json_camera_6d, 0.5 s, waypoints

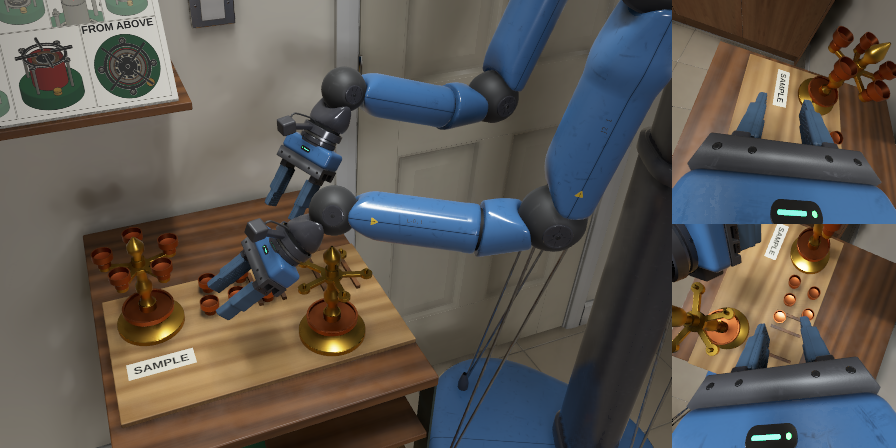R -89 -31 1162, -46 87 18, -77 -49 41, 45. L -176 114 1046, -78 60 19, -36 -67 65, 47. Base. Camera 845, 0 -81 -59
{"right": {"position": [-0.089, -0.031, 1.162], "rotation": [-0.445, -0.048, -0.894, -0.770, -0.489, 0.410], "gripper": 0.045}, "left": {"position": [-0.176, 0.114, 1.046], "rotation": [-0.517, -0.436, -0.737, -0.363, -0.668, 0.649], "gripper": 0.047}, "base": [0.000, 0.000, 0.000]}

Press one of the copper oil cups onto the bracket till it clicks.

{"right": {"position": [-0.148, -0.040, 1.280], "rotation": [-0.522, -0.274, -0.807, -0.584, -0.574, 0.573], "gripper": 0.045}, "left": {"position": [-0.230, 0.111, 1.171], "rotation": [-0.694, -0.499, -0.520, -0.181, -0.577, 0.796], "gripper": 0.047}, "base": [0.000, 0.000, 0.000]}
